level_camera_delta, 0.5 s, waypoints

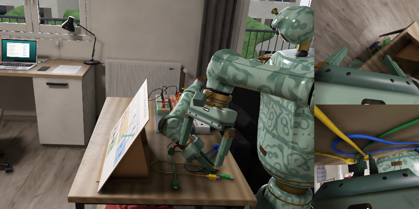R 230 566 863, 75 63 -20, 26 0 97, 14. L 128 345 595, -19 97 -16, -62 1 79, 110. Base. Camera 582, 2 36 93, 100 -6 0

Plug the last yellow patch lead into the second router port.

R512306504508500528486 B500500500
